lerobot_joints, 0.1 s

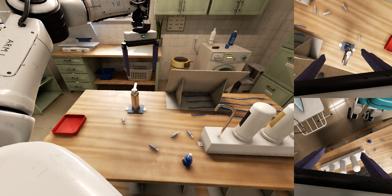R joints 154 33 -126 71 -43 112 -149, 418 -268 480, 0 0 -100, 0 100 0, 128. L joints 127 38 -126 58 -60 96 -107, 554 373 294, -1 -1 -100, -87 49 0, 128. Torso joints 389. Head 35 38. Camera 141 50 531, 64 45 -62, 58 -82 0
{"right_j1.pos": 154.4, "right_j2.pos": 32.9, "right_j3.pos": -125.6, "right_j4.pos": 71.4, "right_j5.pos": -43.5, "right_j6.pos": 112.2, "right_j7.pos": -149.1, "right_grip.pos": 100, "left_j1.pos": 126.6, "left_j2.pos": 38.3, "left_j3.pos": -126.5, "left_j4.pos": 58.4, "left_j5.pos": -59.9, "left_j6.pos": 95.6, "left_j7.pos": -106.9, "left_grip.pos": 100, "t1.pos": 389.2, "pan.pos": 35.2, "tilt.pos": 38.0}

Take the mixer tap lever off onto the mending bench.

{"right_j1.pos": 154.4, "right_j2.pos": 32.9, "right_j3.pos": -125.6, "right_j4.pos": 71.4, "right_j5.pos": -43.5, "right_j6.pos": 112.2, "right_j7.pos": -149.1, "right_grip.pos": 100, "left_j1.pos": 122.1, "left_j2.pos": 36.9, "left_j3.pos": -127.4, "left_j4.pos": 50.5, "left_j5.pos": -60.3, "left_j6.pos": 93.8, "left_j7.pos": -103.5, "left_grip.pos": 100, "t1.pos": 389.3, "pan.pos": 35.1, "tilt.pos": 38.0}
